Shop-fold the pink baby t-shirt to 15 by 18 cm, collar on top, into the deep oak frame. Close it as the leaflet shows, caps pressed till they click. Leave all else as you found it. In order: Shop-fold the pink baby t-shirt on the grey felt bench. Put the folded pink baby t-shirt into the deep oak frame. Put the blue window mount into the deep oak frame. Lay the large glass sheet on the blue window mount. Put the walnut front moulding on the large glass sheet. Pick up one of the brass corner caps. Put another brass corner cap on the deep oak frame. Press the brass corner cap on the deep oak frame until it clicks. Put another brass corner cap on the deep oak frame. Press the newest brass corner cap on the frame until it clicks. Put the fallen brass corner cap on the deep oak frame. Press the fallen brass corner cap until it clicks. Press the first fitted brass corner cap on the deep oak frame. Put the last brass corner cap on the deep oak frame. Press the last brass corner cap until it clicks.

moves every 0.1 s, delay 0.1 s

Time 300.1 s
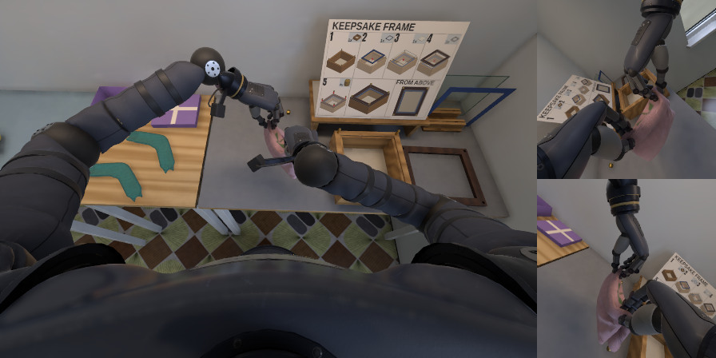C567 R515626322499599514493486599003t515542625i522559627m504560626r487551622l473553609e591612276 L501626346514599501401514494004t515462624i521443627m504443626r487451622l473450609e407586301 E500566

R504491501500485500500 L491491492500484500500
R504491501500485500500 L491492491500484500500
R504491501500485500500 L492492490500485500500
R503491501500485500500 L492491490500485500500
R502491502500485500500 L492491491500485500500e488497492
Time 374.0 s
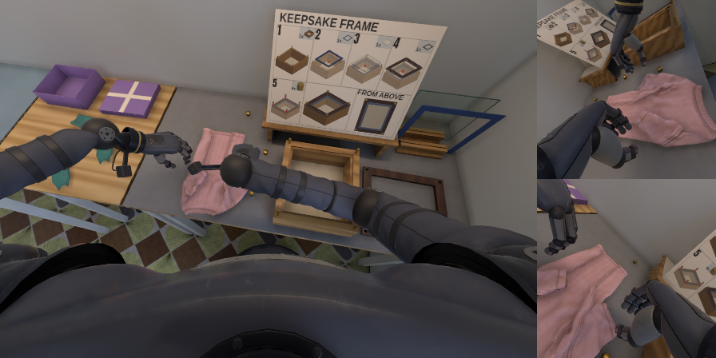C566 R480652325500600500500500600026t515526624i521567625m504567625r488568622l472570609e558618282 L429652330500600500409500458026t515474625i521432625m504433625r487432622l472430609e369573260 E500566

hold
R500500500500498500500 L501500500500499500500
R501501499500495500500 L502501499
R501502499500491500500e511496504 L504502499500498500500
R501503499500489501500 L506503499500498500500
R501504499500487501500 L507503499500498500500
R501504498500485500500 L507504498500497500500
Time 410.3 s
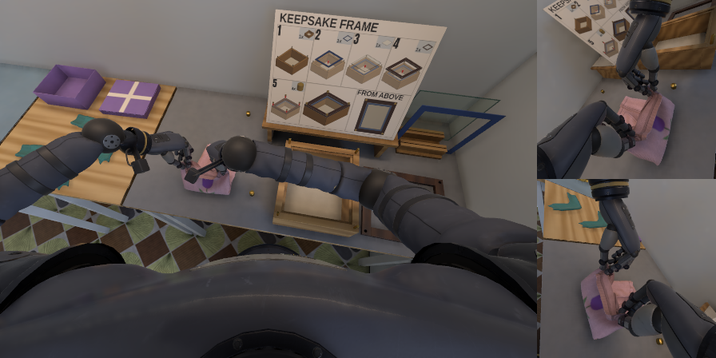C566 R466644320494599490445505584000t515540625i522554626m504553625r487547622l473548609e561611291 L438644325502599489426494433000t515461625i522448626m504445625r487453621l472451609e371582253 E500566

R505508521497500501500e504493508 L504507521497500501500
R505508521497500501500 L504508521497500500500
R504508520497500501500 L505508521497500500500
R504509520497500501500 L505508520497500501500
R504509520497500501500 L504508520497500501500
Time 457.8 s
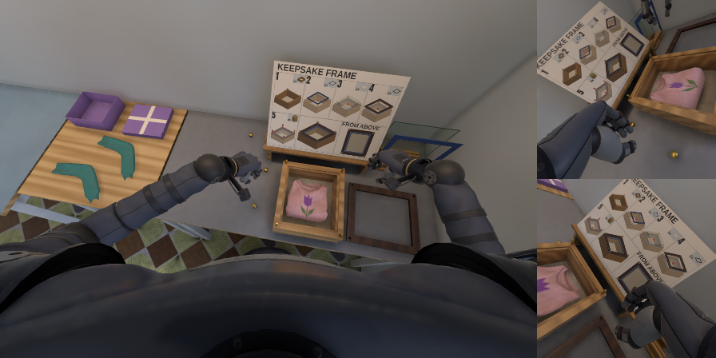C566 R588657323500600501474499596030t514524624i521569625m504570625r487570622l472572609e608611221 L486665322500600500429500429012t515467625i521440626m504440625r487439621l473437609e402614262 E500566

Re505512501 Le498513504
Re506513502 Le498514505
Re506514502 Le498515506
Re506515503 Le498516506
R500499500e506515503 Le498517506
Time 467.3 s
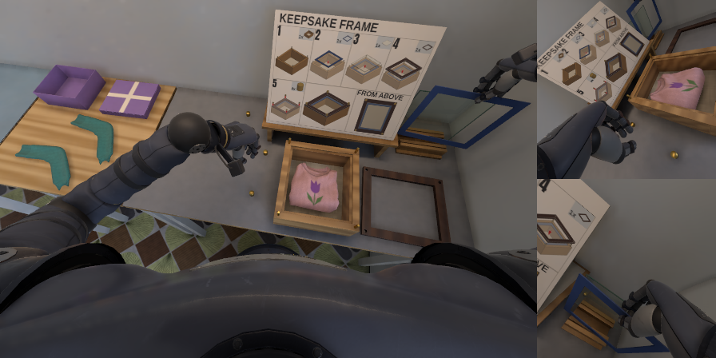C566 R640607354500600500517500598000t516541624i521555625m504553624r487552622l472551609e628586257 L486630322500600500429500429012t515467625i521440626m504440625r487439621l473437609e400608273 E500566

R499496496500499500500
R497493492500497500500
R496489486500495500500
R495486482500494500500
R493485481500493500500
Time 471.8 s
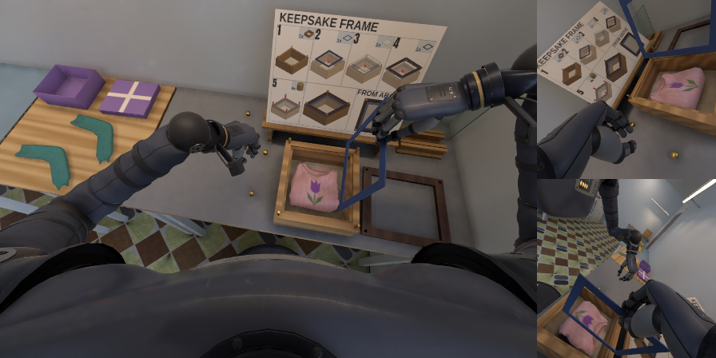C566 R560594313480598503403480510000t516541624i521554625m504553624r488551621l472551609e621597255 L486629322500600500429500429012t515467625i521440626m504440625r487439621l473437609e400607274 E500566

R473505501501497506500
R474507501501499507500
R477509501501499508500
R485513500502500507500
R493515500501500506500
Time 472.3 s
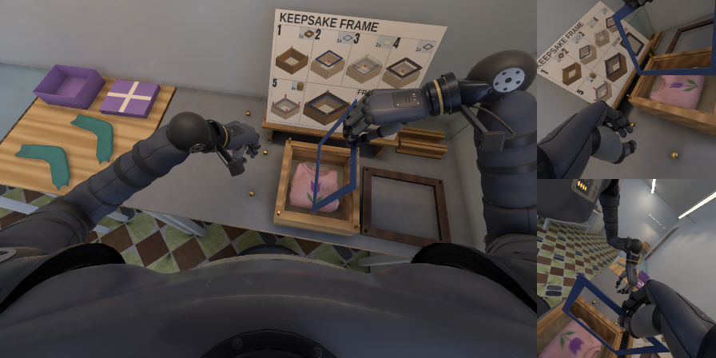C566 R545598313469595503405469504000t516541624i521554625m504553624r488551621l472551609e614604258 L486629322500600500429500429012t515467625i521440626m504440625r487439621l473437609e400607274 E500566

R498513500501500504500
R499509500501500503500
hold
R500501500
hold
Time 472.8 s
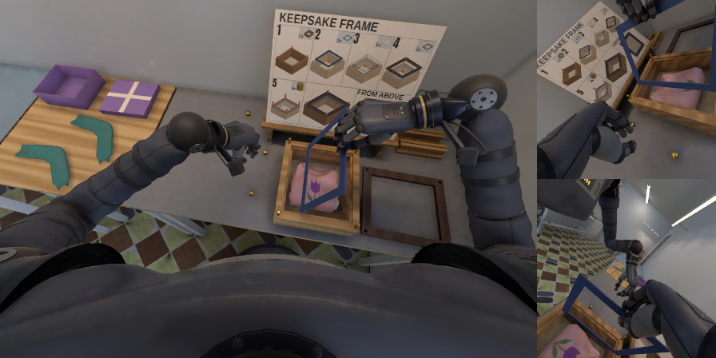C566 R543603313462592504408462504000t516541624i521554625m504553624r488551621l472551609e611608253 L486629322500600500429500429012t515467625i521440626m504440625r487439621l473437609e400607274 E500566

hold
R503502499500500502500
R507505499501500504500
R511508498501500506500
R514510497501500508500
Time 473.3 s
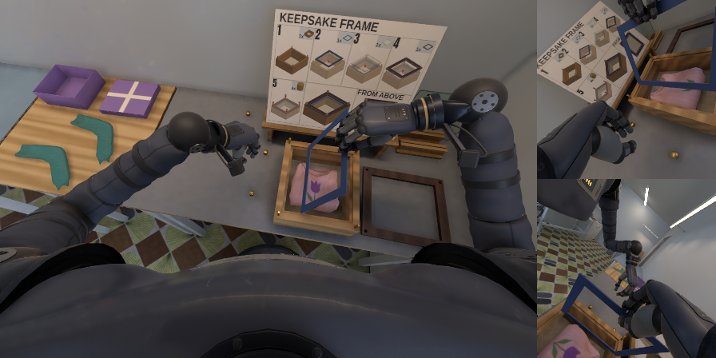C567 R544604313460591505409459503000t516541624i521554625m504553624r488551621l472551609e611609250 L486629322500600500429500429012t515467625i521440626m504440625r487439621l473437609e400607274 E500566

R516513497501500510500
R518515497502500511500t501512496i499492497m500498499
R519518496502500512500
R520520496502500513500
R520521497502500512500
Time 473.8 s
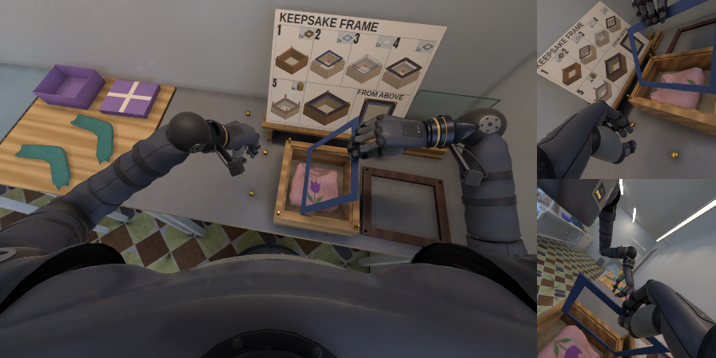C566 R553611312443582508418443502000t516541624i521554625m504553624r488551621l472551609e608613238 L486629322500600500429500429012t515467625i521440626m504440625r487439621l473437609e400607274 E500566

R518522498502500510500
R516520498501500507500
R516518498501500506500
R515518497501499505500
R514518497501499505500
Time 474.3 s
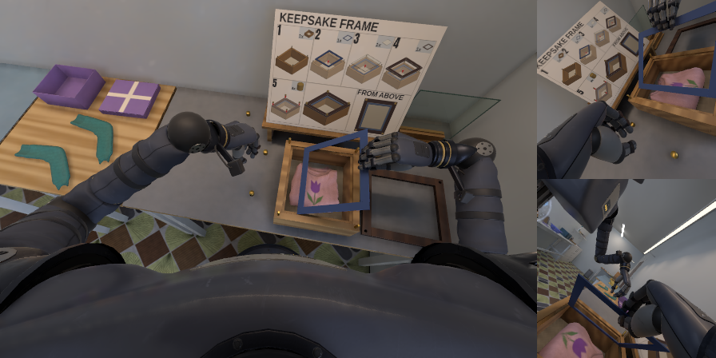C567 R562621310429570511430429500000t516541624i521554625m504553624r488551621l472551609e603616233 L486629322500600500429500429012t515467625i521440626m504440625r487439621l473437609e400607274 E500566

R513518498500500504500
R511517499500500504500
R509515499501500504500
R508514498501500503500
R506511499500500502500
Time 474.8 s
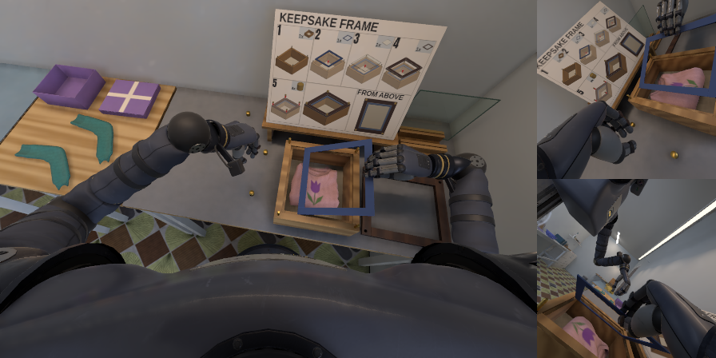C566 R568630309423563511437423499000t516540624i521554625m504553624r488551621l472551609e601617233 L486629322500600500429500429012t515467625i521440626m504440625r487439621l473437609e400607274 E500566

R504508499500500501500
hold
R500501500500500500500
hold
hold
R502505500500500501500
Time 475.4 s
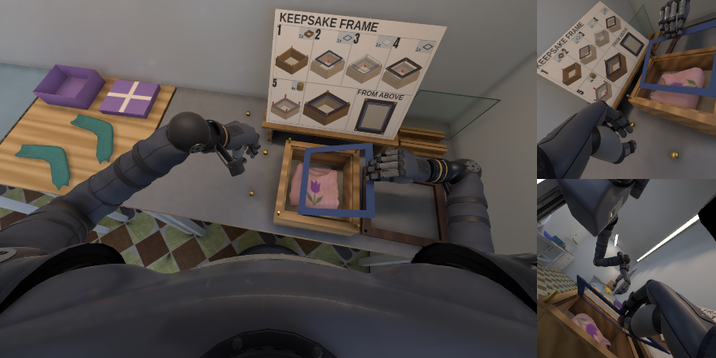C566 R570634309421561511439421498000t516540624i521554625m504553624r488551621l472551609e600618234 L486629322500600500429500429012t515467625i521440626m504440625r487439621l473437609e400607274 E500566

R504510499501500502500e503497502
R505513499501500503500e507495502
R505514499500500503500e505497504
R505515499500500503500e501501506
R504515499501500503500e502499506
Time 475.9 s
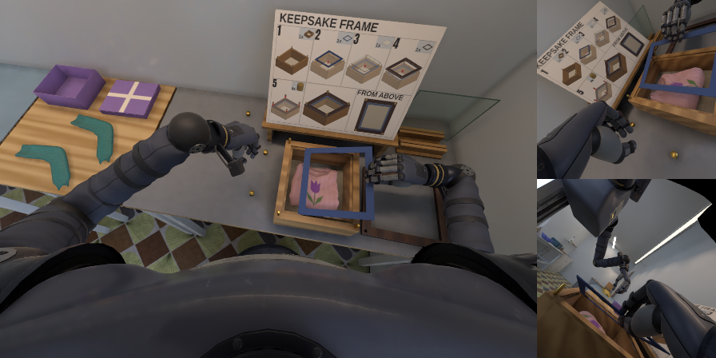C566 R572639309419557512442418498000t516540624i521554625m504553624r488550621l472551609e602617235 L486629322500600500429500429012t515467625i521440626m504440625r487439621l473437609e400608274 E500566

R503515500501500503500e505497506
R503515500501500503500e503498508
R503514499500500503500
R502512500500500502500
R501511500500500502500
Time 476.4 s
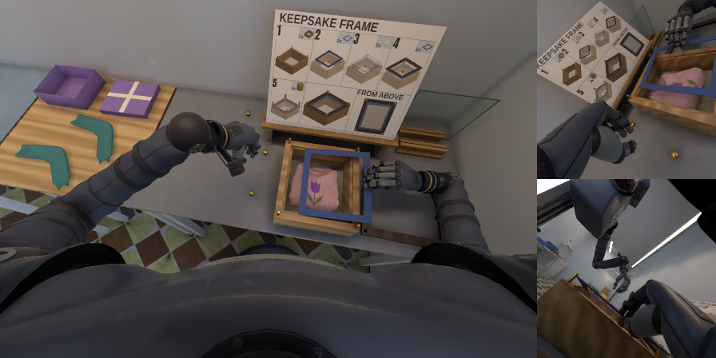C566 R574647308415551513448415497000t516539625i521554625m504553624r488550621l472551609e602617239 L486629322500600500429500429012t515467625i521440626m504440625r487439621l473437609e400608274 E500566

R501509500
R501507500500500501500t499514495m500498500r500501500
R500506500e503498503
R500504500
R500503500500500499500
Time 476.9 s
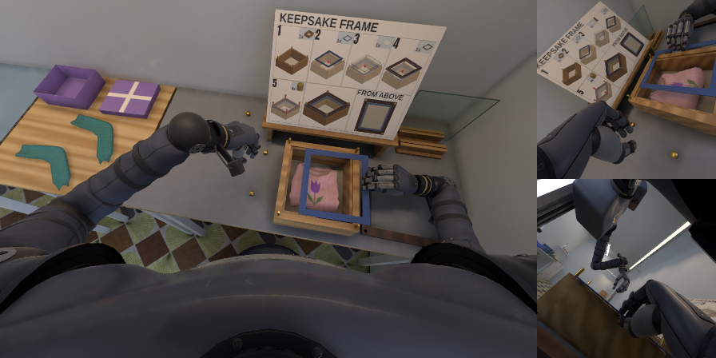C566 R574651308413548513452413496000t516540625i521555625m504554625r488551621l472551609e602617242 L486629322500600500429500429012t515467625i521440626m504440625r487439621l473437609e400608274 E500566

hold
hold
Rt500507498i500496499m500498500
Rt500499500i500499500m500499500
Rt500498500i500501500m500502500r500502500l500502500
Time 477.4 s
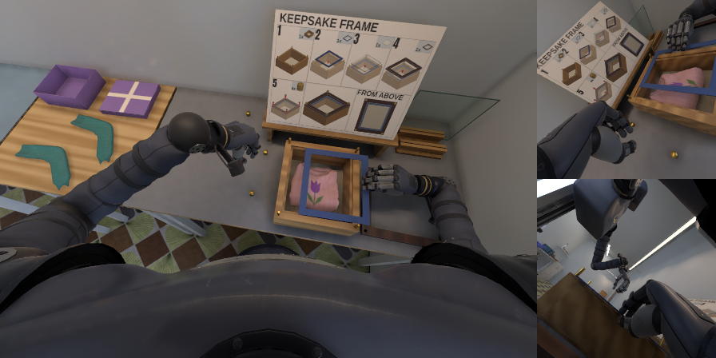C566 R575651308413547513452412496001t516539625i521556626m504554625r488552621l472551609e602617242 L486629322500600500429500429012t515467625i521440626m504440625r487439621l473437609e400608274 E500566

Rt500498500i500503500m500503500r500503500l500503500
Rt500497500i500504500m500504500r500505500l500505500
Rt500492500i500508500m500508500r500508500l499511500
Rt499488499i500513499m500510499r500511500l500517500
Rm500511500
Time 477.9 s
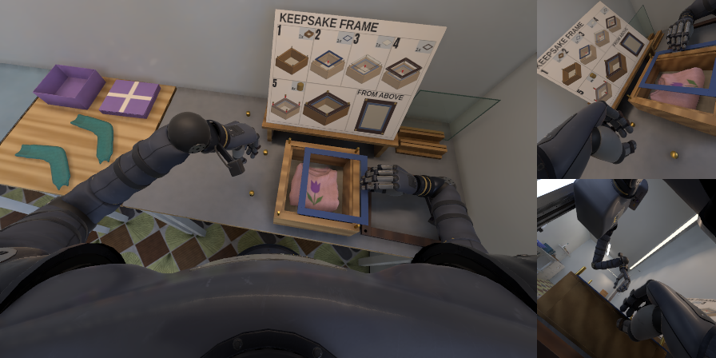C566 R574651308413548513451413496014t516533625i521563626m504561625r488559621l472560609e602617242 L486629322500600500429500429012t515467625i521440626m504440625r487439621l473437609e400607274 E500566

Rt499494500i500505500m500507500r500509501l500509500
Ri500499500m500503500l500503500
hold
hold
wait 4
R502500500
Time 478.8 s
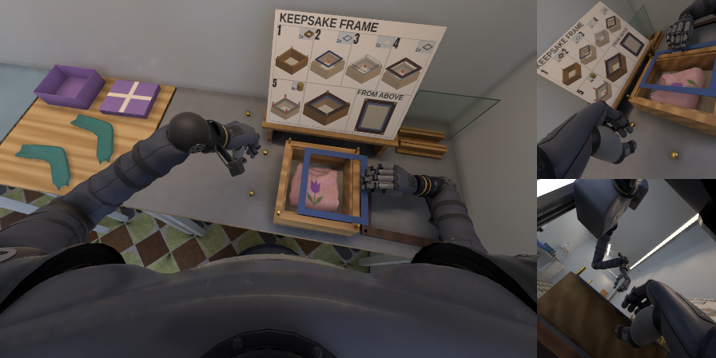C566 R574651308413548513451413496030t515525625i521569625m504570625r488569622l472572609e602617242 L486629322500600500429500429012t515467625i521440626m504440625r487439621l473437609e400608274 E500566

R506500499
R510499498
R513498497
R513496498499501498500
R509494499497502495500
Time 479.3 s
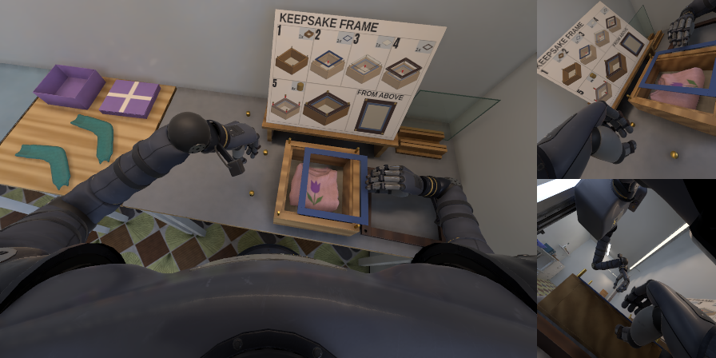C566 R579651307414549513451413497030t515525625i521569625m504570625r488569622l472572609e603616243 L486629322500600500429500429012t515467625i521440626m504440625r487439621l473437609e400608274 E500566

R505493499495503493500
R503492498495504493500
R503492498495504493500
R504492499495503493500
R502491500496503493500
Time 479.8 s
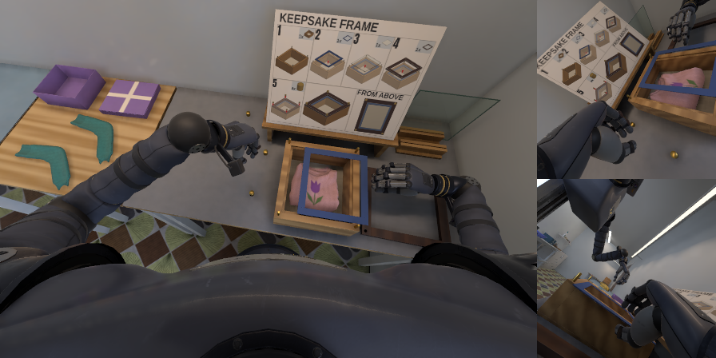C566 R582647307421560513440420507030t515525625i521569625m504570625r488569622l472572609e608613236 L486629322500600500429500429012t515467625i521440626m504440625r487439621l473437609e400608274 E500566

R499488500497502492500
R495486499498501492500e511489486
R493484500499501492500
R493485500499500492500
R494488500499500494500
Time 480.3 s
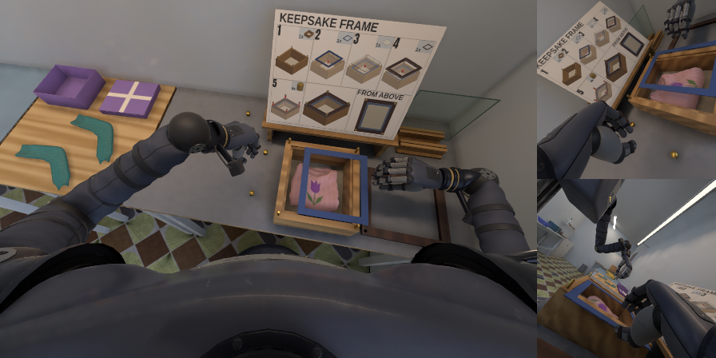C566 R581641307432572512429431512030t515525625i521569625m504570625r488569622l472572609e613608229 L486629322500600500429500429012t515467625i521440626m504440625r487439621l473437609e400608274 E500566

R495492500499500496500
R497494500499500497500
R499496500
R499498500500500499500
R500500500
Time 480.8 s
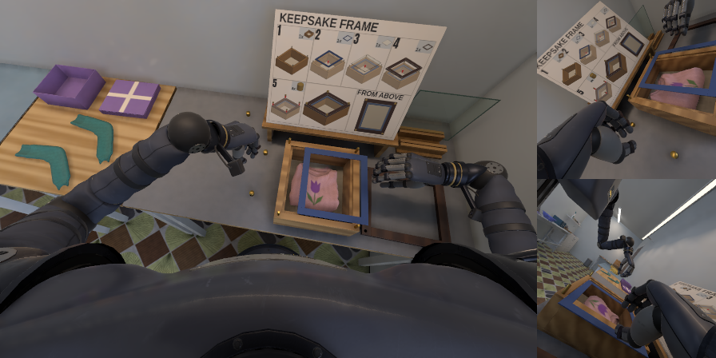C566 R579637307437577511425436513030t515525625i521569625m504570625r488569622l472572609e615605226 L486629322500600500429500429012t515467625i521440626m504440625r487439621l473437609e400608274 E500566

hold
hold
R495500500500500499500
R490499500500500497500
R485499500499500494500
R481499501498500492500
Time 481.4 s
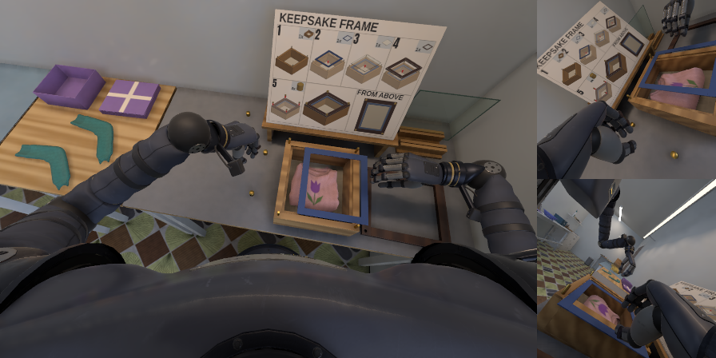C566 R577637307438578511423438513030t515525625i521569625m504570625r488569622l472572609e615605226 L486629322500600500429500429012t515467625i521440626m504440625r487439621l473437609e400608274 E500566

R477499502499500491500
R475499502499500491500
R476502502498500491500
R476505502498500491500
R477508502499500491500
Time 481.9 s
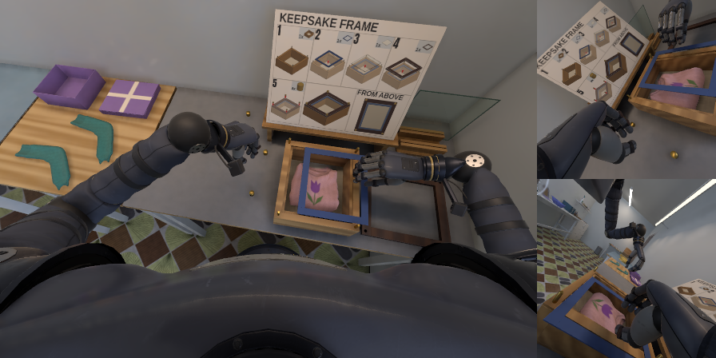C566 R566638307452588508414452515030t515525625i521569625m504570625r488569622l472572609e616604226 L486629322500600500429500429012t515467625i521440626m504440625r487439621l473437609e400608274 E500566

R478509502499500492500
R478507502499500492500
R477505502499501492500
R477507503499501491500
R477509503499500492500
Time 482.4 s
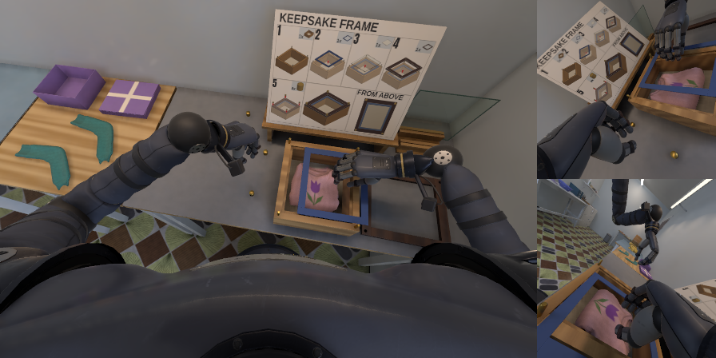C566 R554642309467594505407467516030t515525625i521569625m504570625r488570622l472572609e616605231 L486629322500600500429500429012t515467625i521440626m504440625r487439621l473437609e400608274 E500566

R479512503499500493500
R481515503499500494500
R487515502499500496500
R493514501500500498500
R497511500
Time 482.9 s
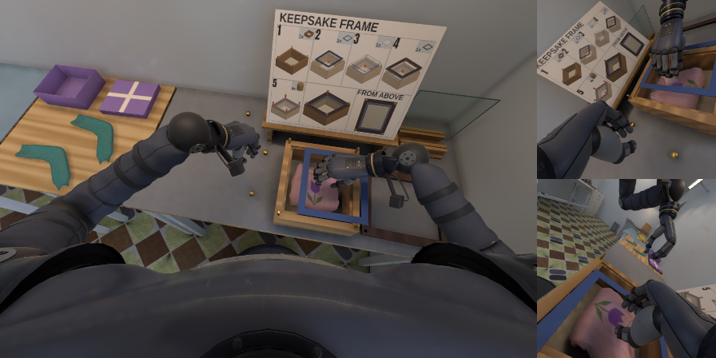C567 R544649310479598503404479517030t515525625i521569625m504570625r488570622l472572609e612610237 L486629322500600500429500429012t515467625i521440626m504440625r487439621l473437609e400607274 E500566

R498508500
R498504500
R497501500
R496500500
R494500501
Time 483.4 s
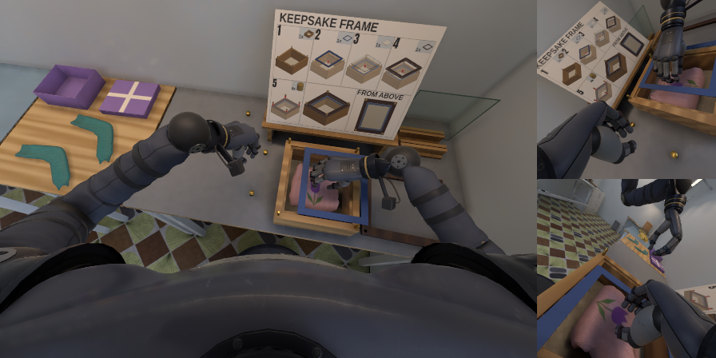C566 R543653310480598503404479517030t515525625i521569625m504570625r488570622l472572609e610611237 L486629322500600500429500429012t515467625i521440626m504440625r487439621l473437609e400608274 E500566

R493500501
R493501501
R493500501
R492500501
R492500501
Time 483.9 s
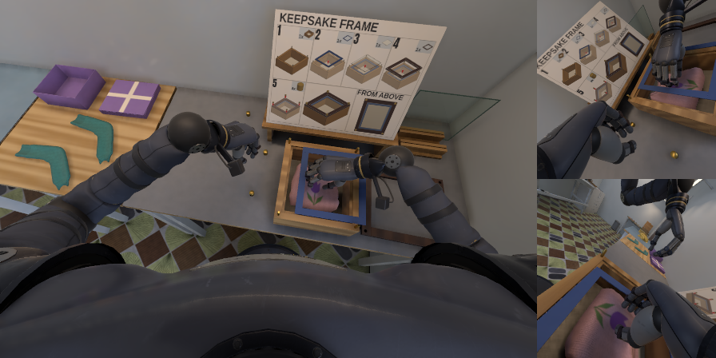C566 R539653311480598503404479517030t515525625i521569625m504570625r488570622l472572609e608612238 L486629322500600500429500429012t515467625i521440626m504440625r487439621l473437609e400608274 E500566

R492500501
R492499500
R492500500
R492500501
R492500502m500500501
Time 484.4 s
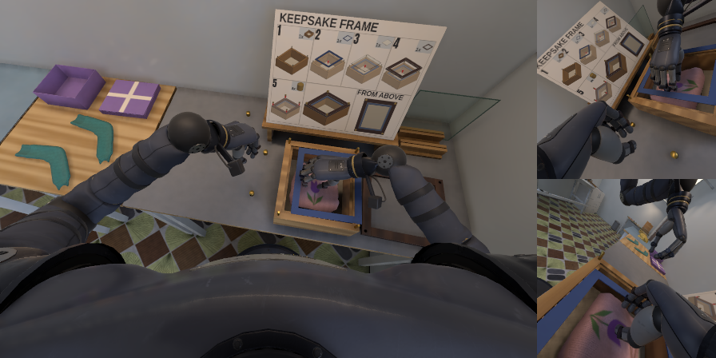C566 R535653311480598504404479517030t515525625i521569625m504570625r488570622l472572609e606614240 L486629322500600500429500429012t515467625i521440626m504440625r487439621l473437609e400608274 E500566

R492500502
R493500501
R494500500
R495500500
R496500501
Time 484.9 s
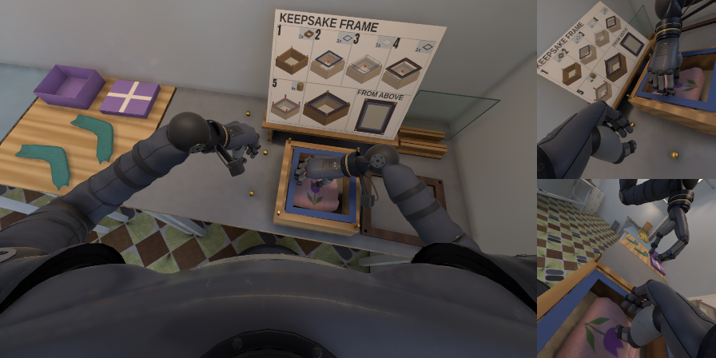C566 R531653312480598504404479517030t515525625i521569625m504569625r488570622l472572609e604616241 L486629322500600500429500429012t515467625i521440626m504440625r487439621l473437609e400608274 E500566

hold
hold
hold
R499501500
R498501500
hold
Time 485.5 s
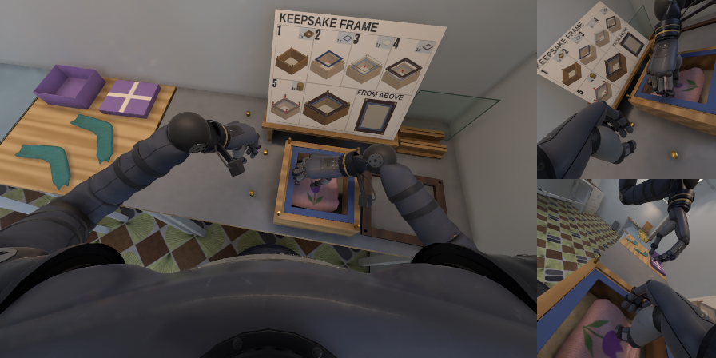C566 R530653312480598504404479517030t515525625i521569625m504569626r488570622l472572609e603616242 L486629322500600500429500429012t515467625i521440626m504440625r487439621l473437609e400608274 E500566

R498500500
Rm500500499
R498501501
hold
R499500500
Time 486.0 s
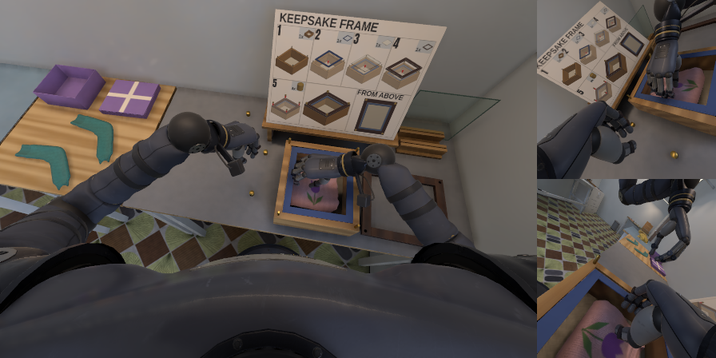C566 R529653312480598504404479517029t515525625i521569625m504569625r488570622l472572609e603616242 L486629322500600500429500429012t515467625i521440626m504440625r487439621l473437609e400608274 E500566

R499500500m500501501
hold
hold
R505498499t500503499i500497500m500497500r500497500l500497500
R510495499t501505499i500499500m500499500
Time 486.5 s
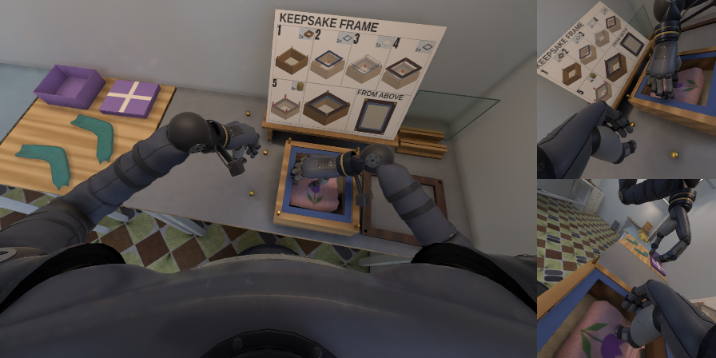C566 R529653312480598504404479517030t515525625i521569625m504569625r488570622l472572609e602617243 L486629322500600500429500429012t515467625i521440626m504440625r487439621l473437609e400608274 E500566

R513489499t501510498i500497499m500498499
R513482498t501514497i500495499m500498499
R516479500500502499500t500499500i500500501m500499500
R519479502499503499500t500499500i500499500m500498500
R522480504499505498500t499491502i500502501m500500501
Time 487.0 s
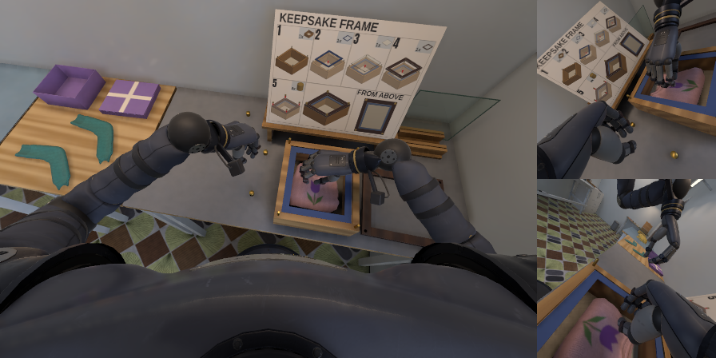C566 R535646312480598504404480518014t516536622i521564625m504566624r488567622l472569609e608613241 L486629322500600500429500429012t515467625i521440626m504440625r487439621l473437609e400608274 E500566

R524482505498506497500
R526483506498507497500
R526484507499507497500
R526485507499507497500
R527485508499507497500
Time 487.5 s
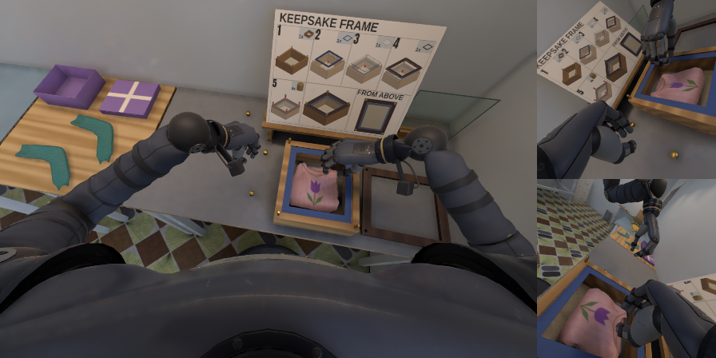C566 R549637315485599504406485529024t515528624i521567626m504567625r488567622l472569609e616605241 L486629322500600500429500429012t515467625i521440626m504440625r487439621l473437609e400608274 E500566

R527486508498508497500
R527488508498509497500e508491497
R527489509499510498500
R527490510499510498500
R527490511499510498500
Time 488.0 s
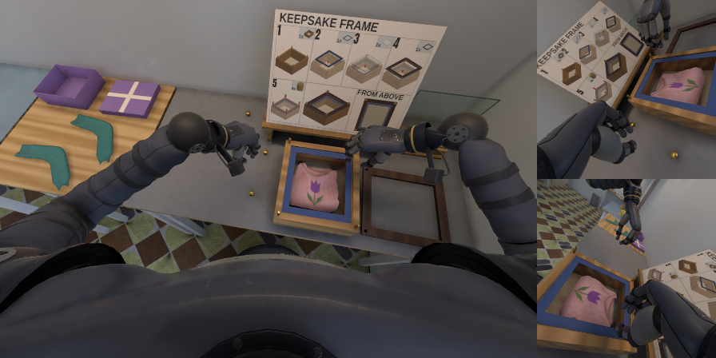C566 R563629319490599503411490544024t515528624i521567626m504567625r488567622l472569609e621599239 L486629322500600500429500429012t515467625i521440626m504440625r487439621l473437609e400607274 E500566

R526491511499511499500
R526491511499511499500
R526492511499511499500
R526493513500511499500
R525493514500510499500
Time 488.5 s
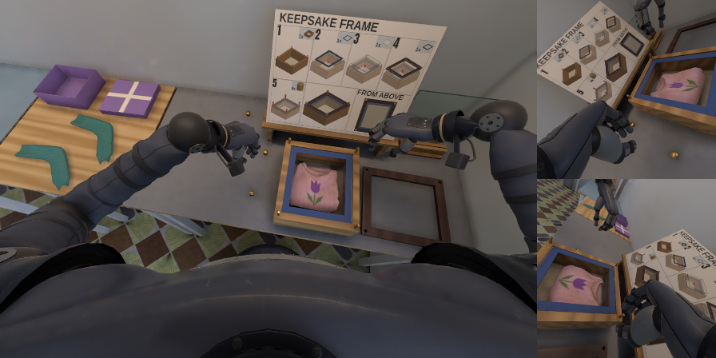C566 R578624325493600503421493561024t515528624i521567626m504567625r488567622l472569609e625595238 L486629322500600500429500429012t515467625i521440626m504440625r487439621l473437609e400607274 E500566

R524494515499510499500
R523494514499509499500
R523492512499509499500
R523489510499508498500
R525488509499509498500
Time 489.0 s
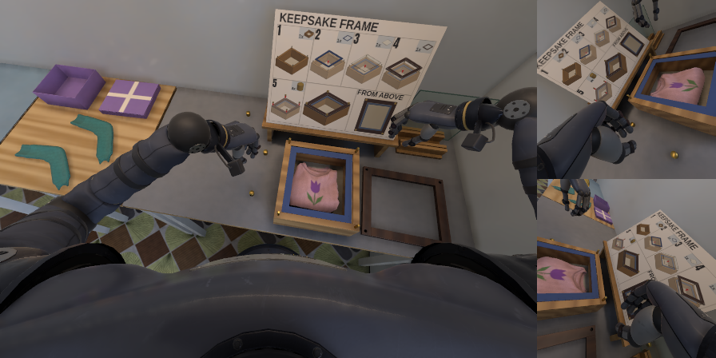C567 R591621332495600502433495574024t515528624i521567626m504567625r488567622l472569609e627592240 L486629322500600500429500429012t515467625i521440626m504440625r487439621l473437609e400607274 E500566

R526488509499510498500
R527489510499510498500
R527490511499510498500
R527491512499510498500
R526491512499511498500
